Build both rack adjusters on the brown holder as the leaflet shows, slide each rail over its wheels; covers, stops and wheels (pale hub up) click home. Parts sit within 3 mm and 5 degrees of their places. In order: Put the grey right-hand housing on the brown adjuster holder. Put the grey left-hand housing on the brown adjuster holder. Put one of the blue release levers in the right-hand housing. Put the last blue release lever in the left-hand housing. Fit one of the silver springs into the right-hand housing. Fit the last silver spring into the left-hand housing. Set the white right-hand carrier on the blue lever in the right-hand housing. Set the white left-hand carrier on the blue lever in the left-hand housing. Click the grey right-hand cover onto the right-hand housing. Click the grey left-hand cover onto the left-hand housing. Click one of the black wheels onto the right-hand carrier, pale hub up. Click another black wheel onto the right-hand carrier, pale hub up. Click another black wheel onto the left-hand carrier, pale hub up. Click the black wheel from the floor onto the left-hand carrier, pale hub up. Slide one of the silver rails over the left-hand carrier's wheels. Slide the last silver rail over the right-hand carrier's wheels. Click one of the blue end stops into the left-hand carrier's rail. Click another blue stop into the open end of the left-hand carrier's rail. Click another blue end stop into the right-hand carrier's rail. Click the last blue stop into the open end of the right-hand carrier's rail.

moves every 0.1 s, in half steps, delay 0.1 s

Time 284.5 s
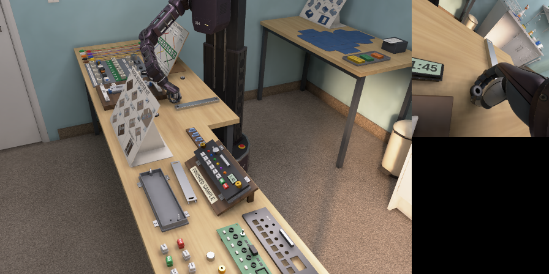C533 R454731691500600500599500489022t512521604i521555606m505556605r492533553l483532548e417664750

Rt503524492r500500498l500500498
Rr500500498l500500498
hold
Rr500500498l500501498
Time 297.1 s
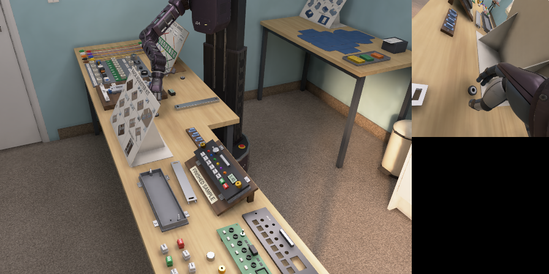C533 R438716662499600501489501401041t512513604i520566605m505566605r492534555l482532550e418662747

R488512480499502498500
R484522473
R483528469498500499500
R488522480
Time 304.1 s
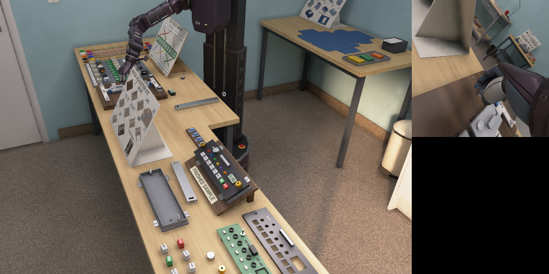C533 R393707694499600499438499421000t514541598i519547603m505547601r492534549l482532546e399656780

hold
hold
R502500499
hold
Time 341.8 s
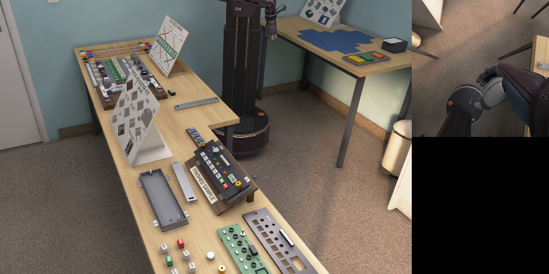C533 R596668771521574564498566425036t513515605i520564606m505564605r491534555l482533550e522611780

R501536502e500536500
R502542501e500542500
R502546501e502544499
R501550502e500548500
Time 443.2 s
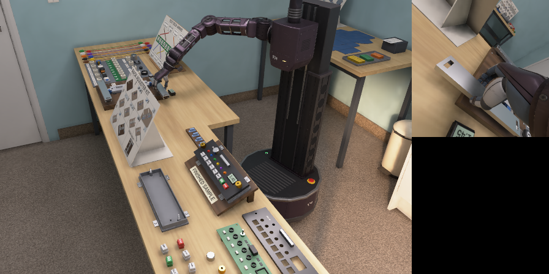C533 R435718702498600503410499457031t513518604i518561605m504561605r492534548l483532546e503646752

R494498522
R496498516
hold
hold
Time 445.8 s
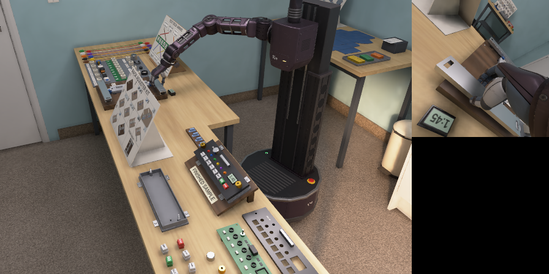C533 R431718714498600503410499457031t513518604i518561605m504561605r492534548l483532546e505646754

R497498511
R493498519
R492496523
R492496525
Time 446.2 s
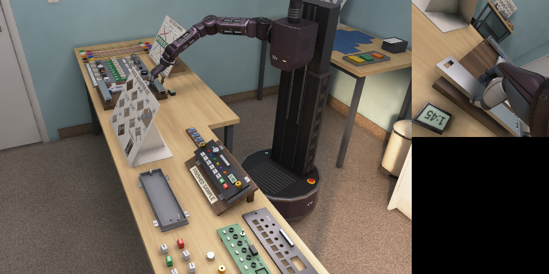C533 R429718717498600503410499457031t513518604i518561605m504561605r492534548l483532546e505647755

R492496525
R495498518
R497498513
hold
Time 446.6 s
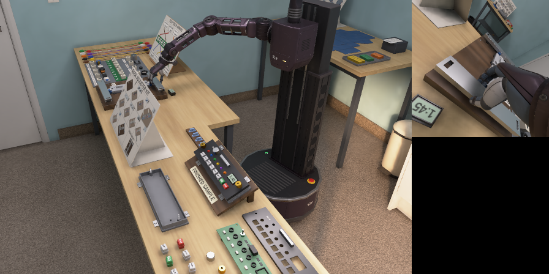C533 R427718722498600503410499457031t513518604i518561605m504561605r492534548l483532546e505648756

hold
hold
hold
R502496499500498500500
hold
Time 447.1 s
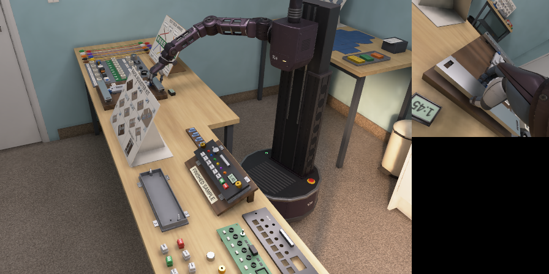C533 R427718722498600503410499457031t513518604i518561605m504561605r492534548l483532546e505648756

hold
R503498497
hold
hold
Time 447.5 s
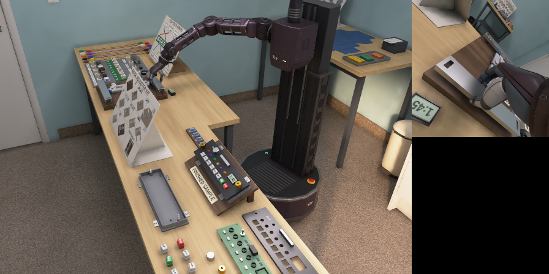C533 R427718722498600503410499457031t513518604i518561605m504561605r492534548l483532546e505648755

Rt503532488i499482495m500484494
Rt501511498i500494499m500494499
Rt500499500i500501500m500501500
Rt500497500i500503500m500503500
Rt500496500i500505500m500505500
Rt500492499i500508500m501508500r500500502l500500501
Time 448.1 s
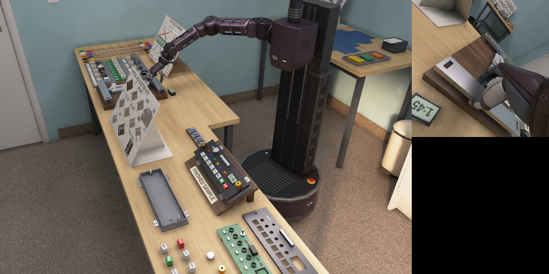C533 R427718722498600503410499457038t513514605i518565605m504564605r492534548l483532546e505648755

Rt500495500i501504500m501504500r500500505l500500503
Rt500498500i501500500m501501500
Rt500501500i501498500r500500502l500500502
R504494499t500502500m500499500r499500502l500500501
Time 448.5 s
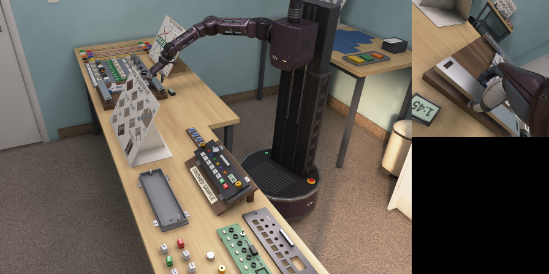C533 R427718722498600503410499457047t513509604i519568605m505568605r492534553l483532548e505648755

R504486499l500500501
R502476499
R502466499r500500502
R502460499
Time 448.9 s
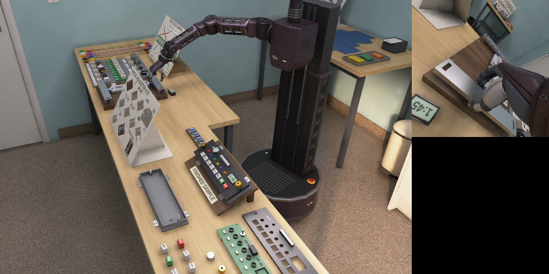C533 R427715722498600503410499457044t513511604i519567605m505568605r491534554l482532549e506647756

R504462499l500500501
R504468499
R504476499
R502486499
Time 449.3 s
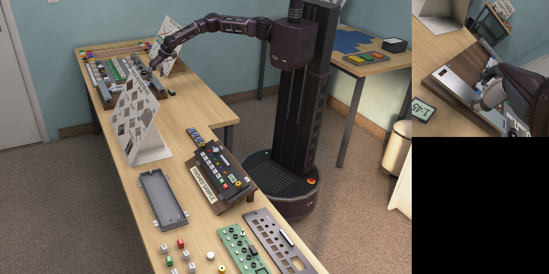C533 R427708722498600503410499457044t513511604i519567605m505568605r492534556l482532550e507644759

hold
hold
hold
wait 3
R514498477500492500500t500512500i500488500m500488500
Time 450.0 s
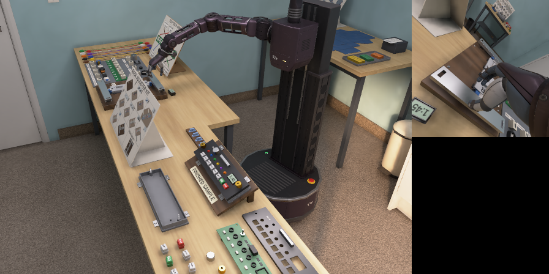C533 R427707722498600503410499457044t513511604i519567605m505568605r492534556l482532550e507644759

R526498453502482501500
R540498427503472503500t500505500i500495500m500495500
R548498406503462503500t500511498i500495499m500495498r500500499l500501499
R555498391504456501500t500502500i500498500m500498500e487490477
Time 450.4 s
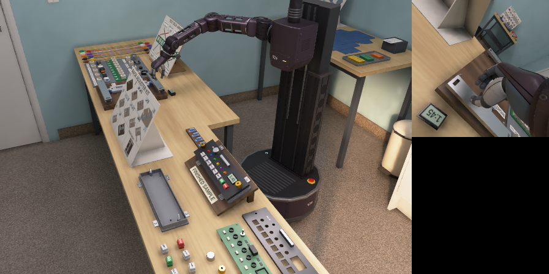C533 R434707708495600505420499440023t513522604i520557605m505557605r492534556l482533550e506644758

R561500383504454501500t500502500i500497500m500498500e483488467
R562500381503452503500t501515495i499490497m500491497r500500499l501500499e483492463
R564500380503450503500t500499500i500499500m500499500r500500501l501500501e483498455
R562498381503452503500i501503501m500502501r500500501e481500445
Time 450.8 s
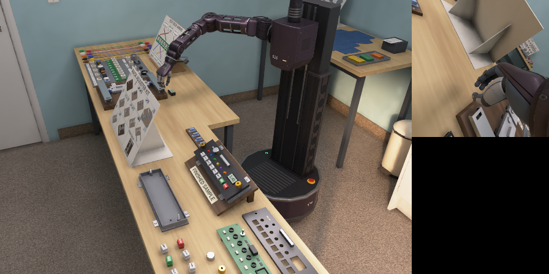C533 R445707687492600505441500419007t513531602i519550604m505551603r492534555l482533549e504642752

R563498383501452504500l500500501e481498441
R562498381502452506500
R563498383502452506500t500499501
R565500382501452504500
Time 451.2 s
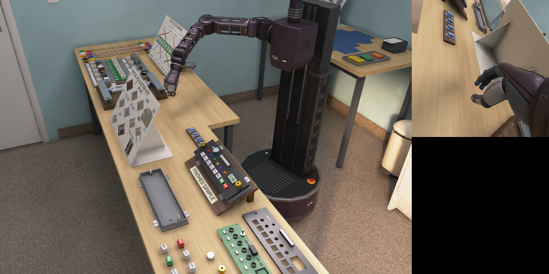C533 R457707662487599504473500404019t513524604i520555606m505555605r492534556l482533550e499642739

R563500383499452504500
R561498383499452504500e496512412
R561498383500452506500e502514404
R561498385498452507500e506520403
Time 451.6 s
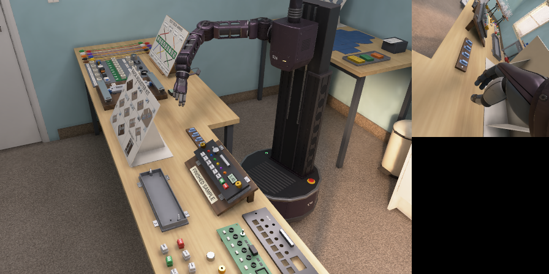C533 R471707634483598498512501401019t513523605i520555606m505555605r492534556l482533550e497645716

R558500395497456505500
R548500412497464505500
R537502432499472502500
R522518461499484502500
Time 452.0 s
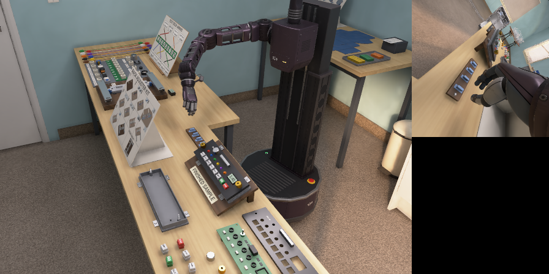C533 R481707615481598492538500408019t513524605i520555606m505555605r492534556l482533550e501650699

R510528485
R502522499
R501506502500500500500
hold
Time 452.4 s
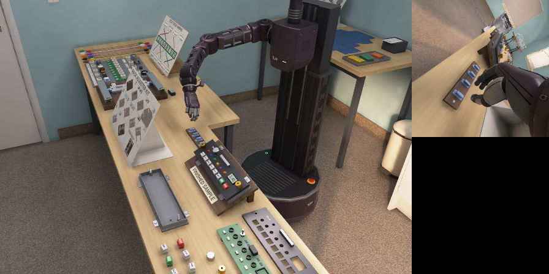C533 R482711613481598491541500409019t513524605i520555606m505555605r492534556l482533550e502653697

hold
hold
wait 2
R502514501
R503532503
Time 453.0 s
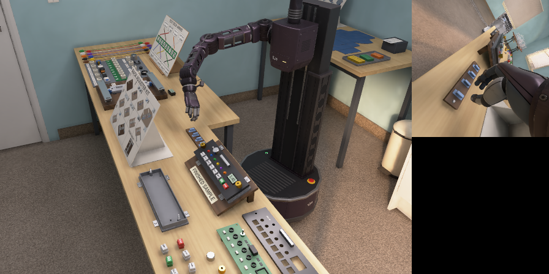C533 R482712613481598492541500409019t513524605i520555606m505555605r492534556l482533550e502654697

R503548503501502502500
R502554501e510526491
R502550501e509524489
R502538499
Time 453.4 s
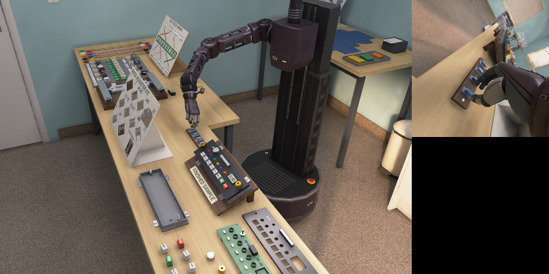C533 R482722613480598492540501408019t513524605i520555606m505555605r492534556l482533550e503658696

R504526499
R502512499
R502504501
hold
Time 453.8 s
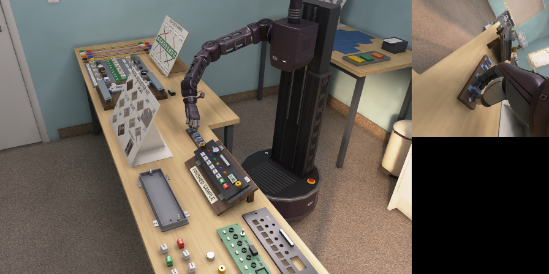C533 R482727613480598492540500408019t513524605i520555606m505555605r492534556l482533550e505662694

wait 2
Rt500506500i500494500m500495500
hold
Rt500506500i500493500m500495500
Rt500506500i500493500m500495500
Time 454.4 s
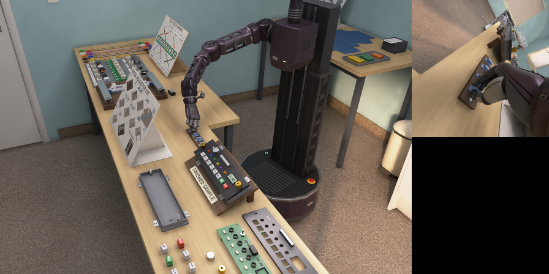C533 R482727613480598492540501408008t513529605i520549606m505550605r492534556l482533550e505662694

Rt500505500i499493500m500495500
Rt500501499i499498499m500497500
R502500499t501510496i498494497m500496497r500500499l500500499
Rt502519492i498490495m500493495r500500497l500500498
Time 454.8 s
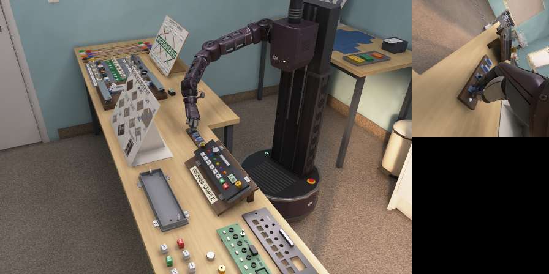C533 R482726613480598492540500408005t513529605i520546607m505548606r492534556l482533550e505662694

Rt503525489i497489494m499491495
Ri497488494l501500498
Rt503523490r500500498l501500498
Rr500500498
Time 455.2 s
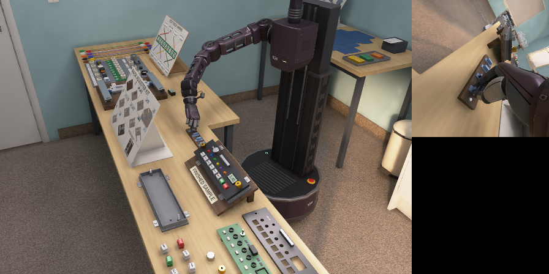C533 R482727613480598492540501408003t512532604i520547606m505547605r492534553l482533548e505662694

Rr500500498l500500498
hold
Rr500500498l500500498
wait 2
Ri497489495r500501498l501499501
hold
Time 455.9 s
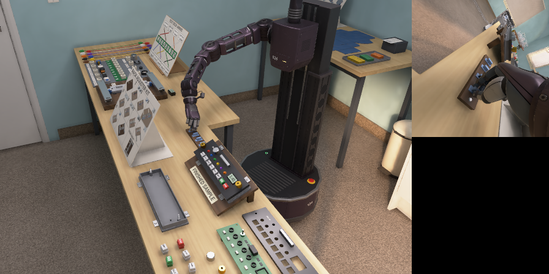C533 R482727613480598492540501408003t512532604i520546606m504547605r492534549l482533545e505662694

hold
Ri498489496
hold
hold
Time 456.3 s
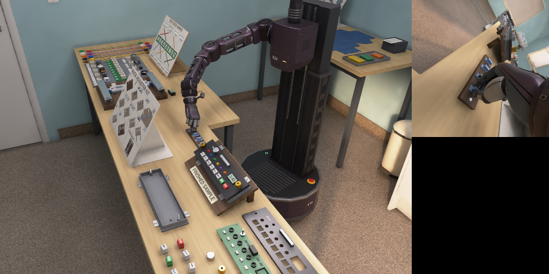C533 R482727613480598492540501408003t513532604i520547606m504548605r492534548l483532545e505662694

hold
hold
hold
R502476499
R502452501
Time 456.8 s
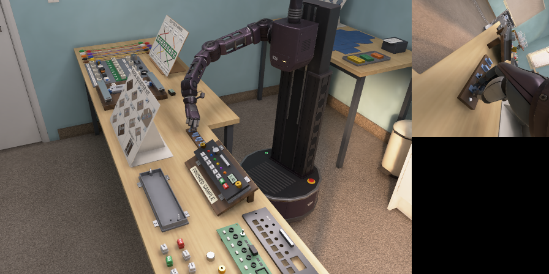C533 R482725613480598492540501408003t513532604i520547606m504548605r492534548l483532545e504661695

R500424508
R497408519499502498500
R487404543498504499500e475438559
R479408566498506499500e476440577
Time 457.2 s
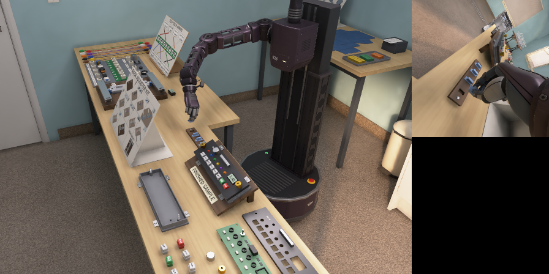C533 R480708618480598491539500408003t513532604i520547606m504548605r492534548l483532545e500650703

R473426589499506498500e482452590
R470442602499506498500
R466454609499508498500
R465462612500510500500
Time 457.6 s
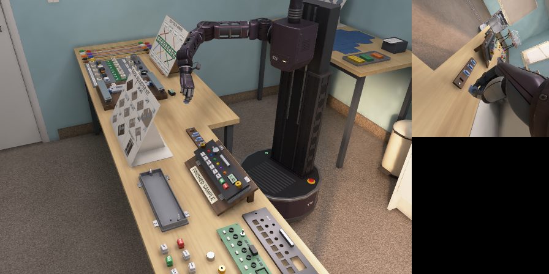C533 R475696635480598491535499406003t513532604i520547606m504548605r492534548l483532545e497643717

R467464611500508500500
R467466611499508498500e515490591
R464464610498508499500e519490584
R465464612498508499500e525490582
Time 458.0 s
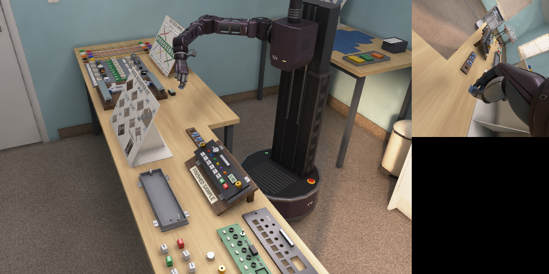C533 R467688658480598491529497404003t513532604i520547606m504548605r492534548l483532545e499641738

R465466612499508498500
R464464610500510500500
R466466607500510500500
R470468600500508500500
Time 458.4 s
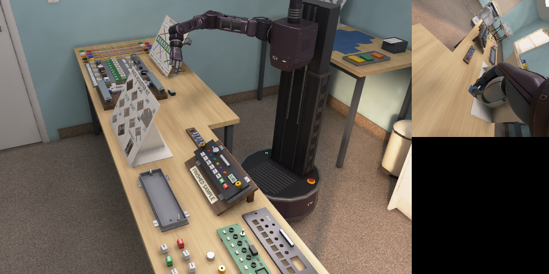C533 R459681682480598491522496403003t513532604i520547606m504548605r492534548l483532545e505640754

R474472584499506498500
R478476570500506500500
R485484552500504500500
R489488536
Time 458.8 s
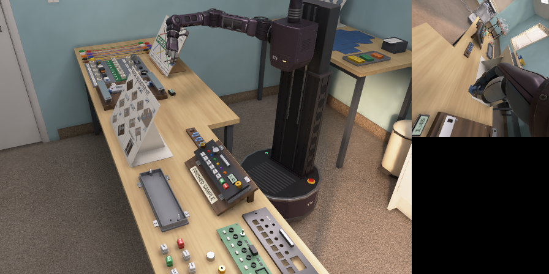C533 R454676700480598491518495402003t513532604i520547606m504548605r492534548l483532545e510640763

R495492518500502500500
hold
hold
hold
hold
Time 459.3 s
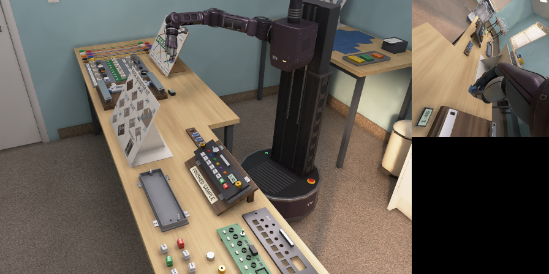C533 R453675703480598491517495402003t513532604i520547606m504548605r492534548l483532545e510640764

hold
R501500498
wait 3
B500497503
B499489510
B498476521
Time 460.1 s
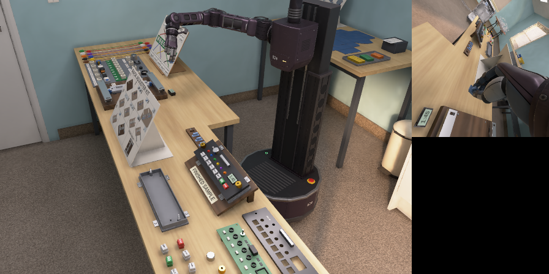C533 R452675702480598491517495402003t513532604i520547606m504548605r492534548l483532545e508640764

B497464531
B497456538
B497451543
B497449545
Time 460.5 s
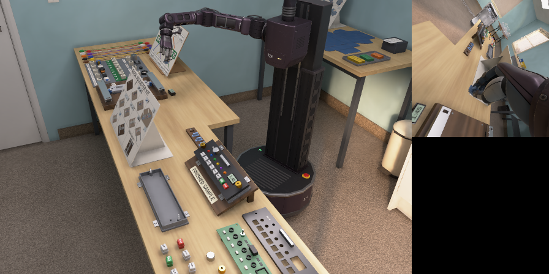C533 R443675700481598489527495404003t513532604i520547606m504548605r492534548l483532545e491640767

B497451543
B497457538
B498465531
B498477521
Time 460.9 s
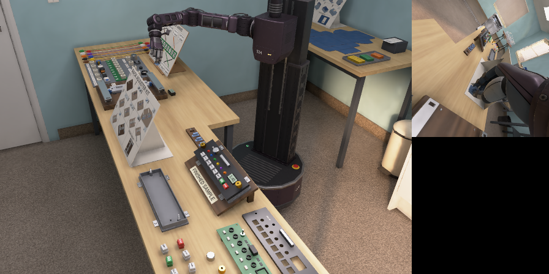C533 R432675695483598487538495408003t513532604i520547606m504548605r492534548l483532545e473640767

B499489510
hold
hold
hold
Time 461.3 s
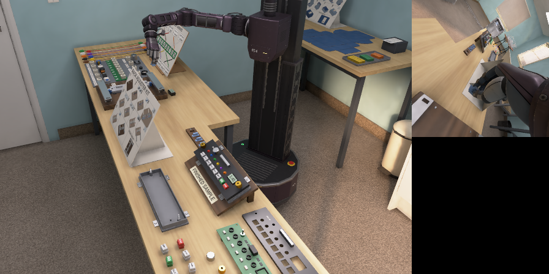C533 R431675693483598487541495409003t513532604i520547606m504548605r492534548l483532545e471640767

R499502502
hold
hold
hold
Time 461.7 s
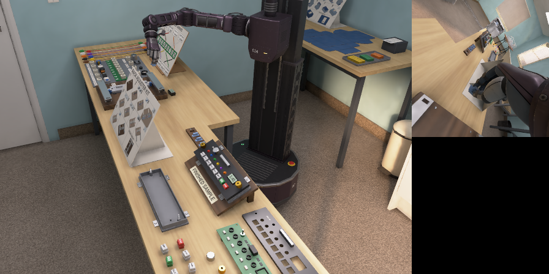C533 R431675693483598487541495409003t513532604i520547606m504548605r492534548l483532545e471640767

B500499500
B502494500
B504486500
B506477500
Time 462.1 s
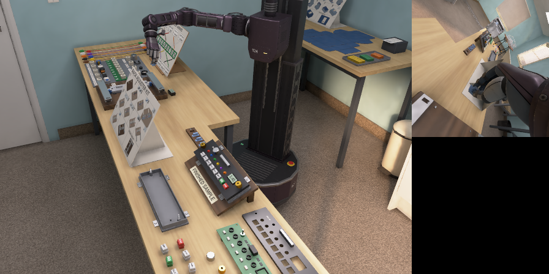C533 R429675694482598487541495409003t513532604i520547606m504548605r492534548l483532545e468640768

B508469500
B510462500
B512455501
B513451501
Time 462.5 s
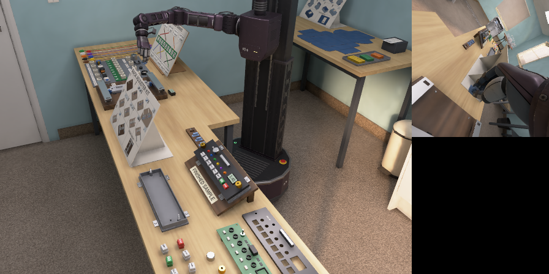C533 R413675700483598487541495409003t513532604i520547606m504548605r492534548l483532545e453640774

B514447500
B516443500
B516441501
B516441501
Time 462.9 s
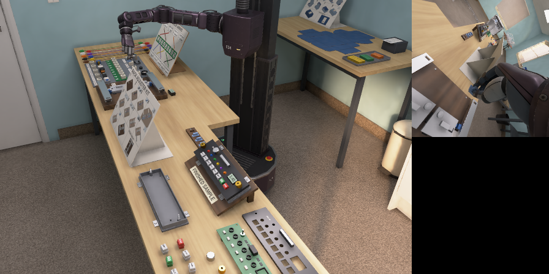C533 R390675709483598487541495409003t513532604i520547606m504548605r492534548l483532545e430640783

B515442500
B515445500
B514447500
B513452500
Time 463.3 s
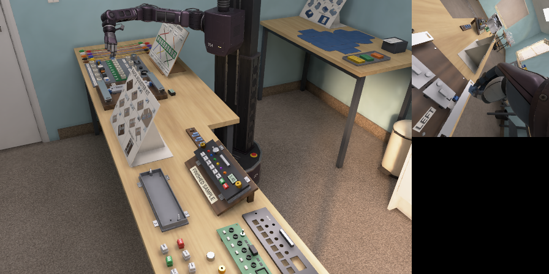C533 R367675718483598487541495409003t513532604i520547606m504548605r492534548l483532545e407640792

B512458500
B510464501
B507471501
B505479500
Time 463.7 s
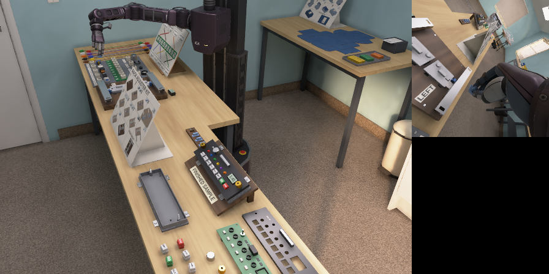C533 R351675724483598487541495409003t513532604i520547606m504548605r492534548l483532545e391640798

B503488500
hold
hold
hold
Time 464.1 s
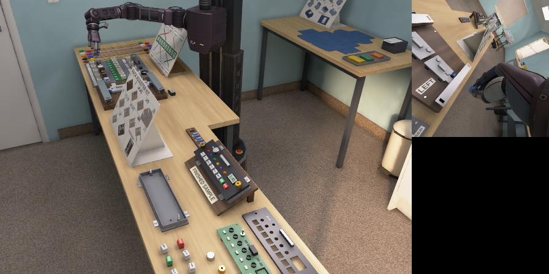C533 R348675725483598487541495409003t513532604i520547606m504548605r492534548l483532545e388640799

hold
hold
hold
hold
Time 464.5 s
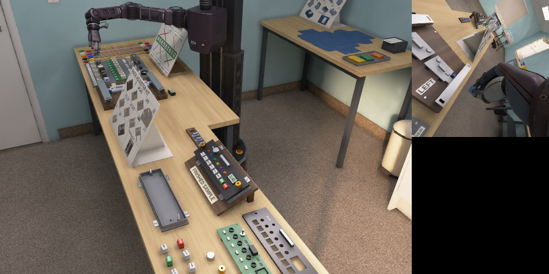C533 R348675725483598486541495409003t513532604i520547606m504548605r492534548l483532545e388640799

R502518499
R501540502
R501562504
R501576504
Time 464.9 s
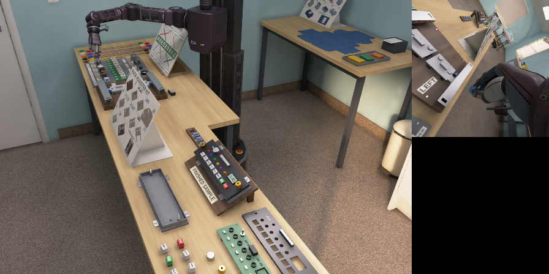C533 R348681725483598487541495409003t513532604i520547606m504548605r492534548l483532545e388641799

R499586504
R499588502
R499580502
R501564502
